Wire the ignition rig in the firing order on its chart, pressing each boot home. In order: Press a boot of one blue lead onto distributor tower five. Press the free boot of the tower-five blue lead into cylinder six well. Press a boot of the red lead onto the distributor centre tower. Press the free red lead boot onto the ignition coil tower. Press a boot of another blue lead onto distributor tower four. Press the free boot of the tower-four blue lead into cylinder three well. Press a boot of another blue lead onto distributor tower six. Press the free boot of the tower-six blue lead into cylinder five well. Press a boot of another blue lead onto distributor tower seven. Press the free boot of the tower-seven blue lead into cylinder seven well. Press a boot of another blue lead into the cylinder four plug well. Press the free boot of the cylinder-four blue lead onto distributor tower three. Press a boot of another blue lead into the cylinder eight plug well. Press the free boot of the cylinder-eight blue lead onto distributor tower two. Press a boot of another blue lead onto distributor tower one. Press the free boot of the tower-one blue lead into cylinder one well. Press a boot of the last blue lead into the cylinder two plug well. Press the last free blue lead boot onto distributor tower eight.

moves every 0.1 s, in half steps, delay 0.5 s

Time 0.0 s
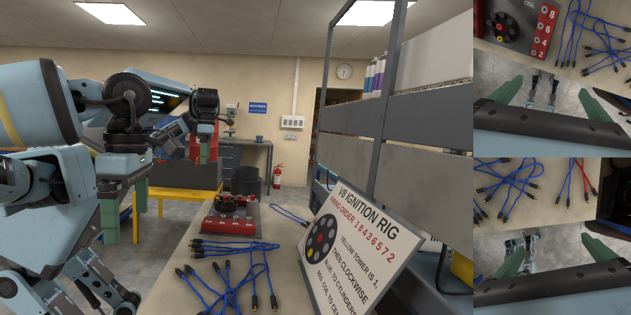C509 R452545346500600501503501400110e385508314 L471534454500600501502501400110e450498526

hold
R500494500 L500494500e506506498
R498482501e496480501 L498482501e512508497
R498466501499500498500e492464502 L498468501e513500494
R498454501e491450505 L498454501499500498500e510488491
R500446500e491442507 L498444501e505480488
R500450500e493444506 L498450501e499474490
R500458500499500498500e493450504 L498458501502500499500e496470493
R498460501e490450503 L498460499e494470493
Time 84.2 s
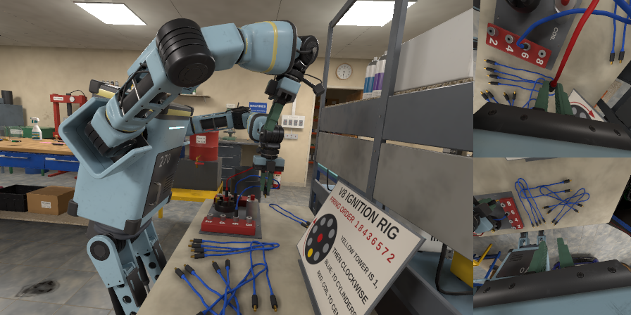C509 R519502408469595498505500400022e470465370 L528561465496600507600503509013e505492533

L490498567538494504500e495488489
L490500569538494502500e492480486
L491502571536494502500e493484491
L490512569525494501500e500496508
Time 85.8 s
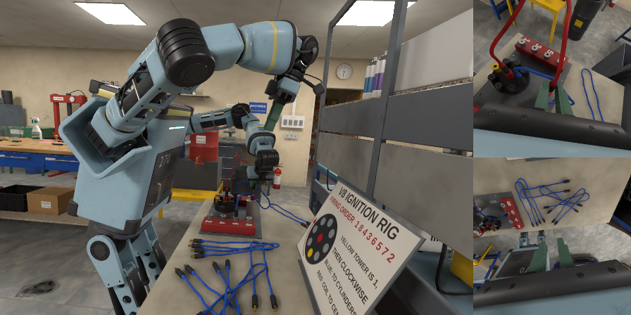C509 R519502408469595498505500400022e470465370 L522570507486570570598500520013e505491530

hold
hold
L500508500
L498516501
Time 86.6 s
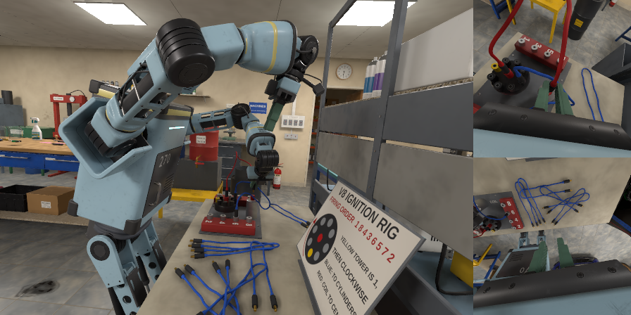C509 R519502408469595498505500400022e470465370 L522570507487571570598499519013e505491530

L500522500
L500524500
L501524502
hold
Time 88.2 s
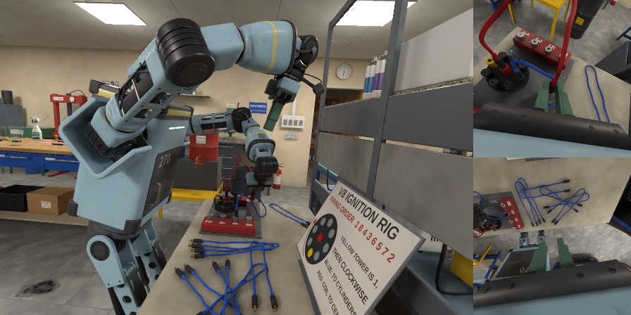C509 R519502408469595498505500400022e470465370 L522577507487571569598500520013e506496529

L518460443498500499500
L529466438489496499500
L536476434477494498500
L538488444468492496500
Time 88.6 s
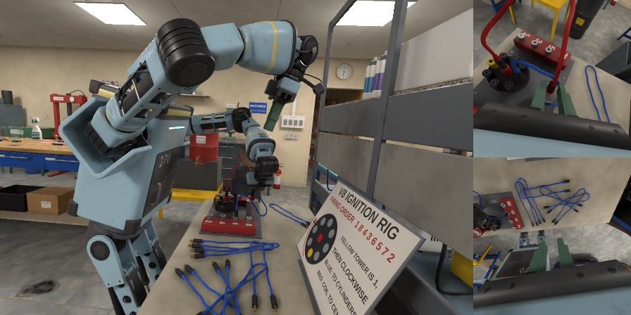C509 R519502408469595498505500400022e470465370 L522575506486571570598500520021e506495528

L539494454465492495500
L541498468465492495500
L543500476465492493500
L548506485464494491500
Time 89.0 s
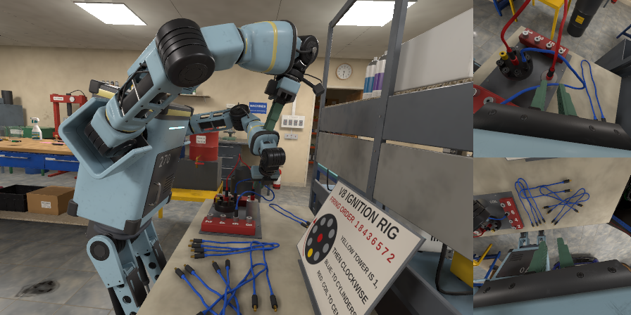C509 R519502408469595498505500400022e470465370 L526567493486573567598500521021e504493520

L550510492466496489500
L551512498465496487500
L550512501465494487500
L548512501465494485500
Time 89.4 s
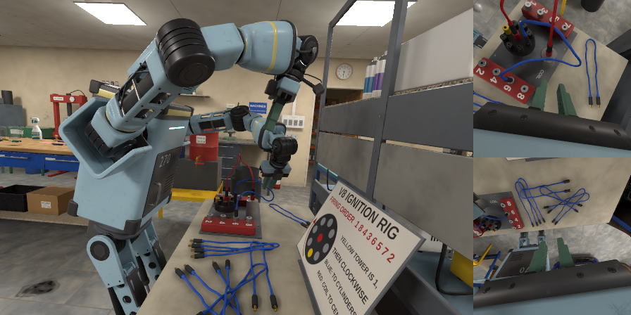C509 R519502408469595498505500400022e470465370 L535565483484588546596503526021e504494520

L548512501465496485500
L547514504467496484500
L548516508466494482500
L544520511467492484500
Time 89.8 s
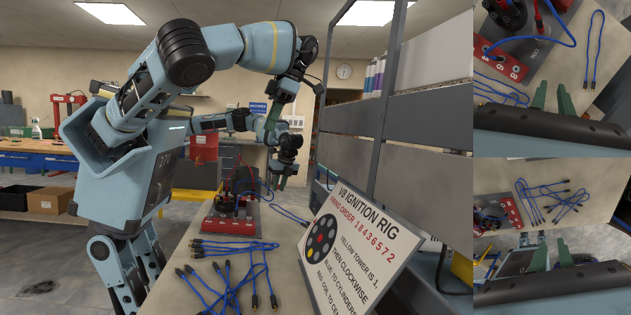C509 R519502408469595498505500400022e470465370 L546567480491598520596503529021e506495530

L543522513467492484500e494524554
L542526515467494484500
L538528518467492484500
L534534524467492484500
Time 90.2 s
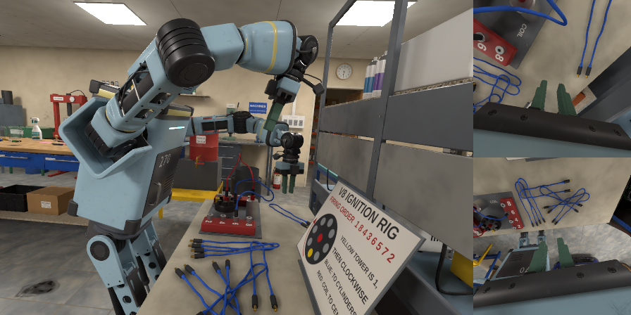C509 R519502408469595498505500400022e470465370 L557569481502600494595501533021e506499542

L532532524465494485500
L531540529465494487500
L532548535467494486500
L530558533474494489500
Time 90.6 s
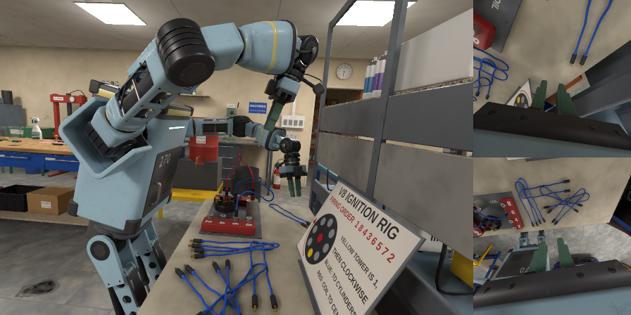C509 R519502408469595498505500400022e470465370 L566574483514594469593498538021e505504554

L524566529486496494500
L515566517
L508560506
L502538499
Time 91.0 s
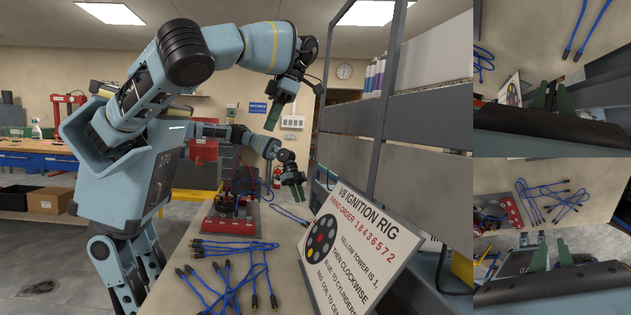C509 R519502408469595498505500400022e470465370 L573582489526581447590499543021e502517565

L500516500
hold
R500500500
hold
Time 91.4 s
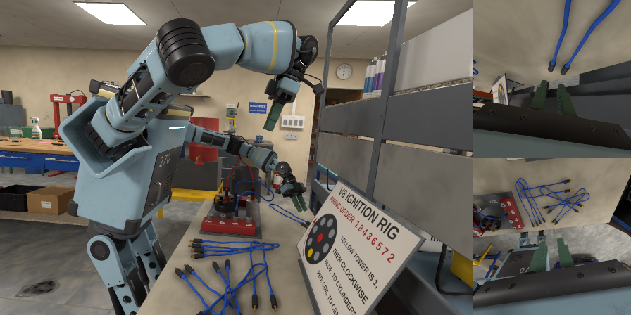C509 R519502408469595498505500400022e470465370 L579595495532572438589500546021e499531567

L501506489
L502516477498502499500
L503524474
L505526480
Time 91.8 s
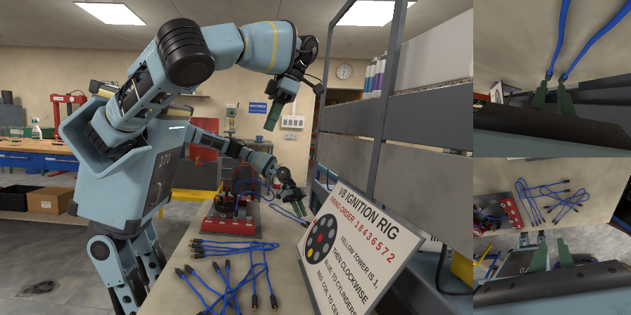C509 R519502408469595498505500400022e470465370 L579600495532572438589500546021e498534565

L503522487
L500522494
L499514498
hold
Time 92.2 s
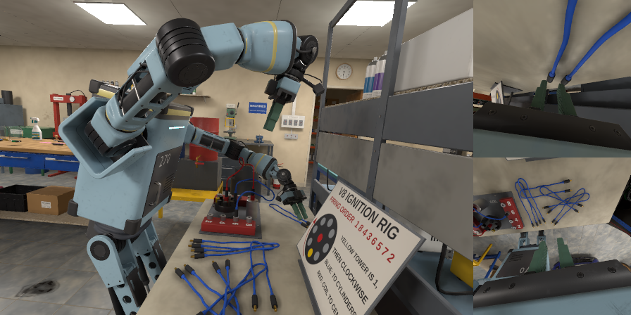C509 R519502408469595498505500400022e470465371 L579603492532571437589500545021e499536562

L500502500
L500502500500500500479
hold
hold
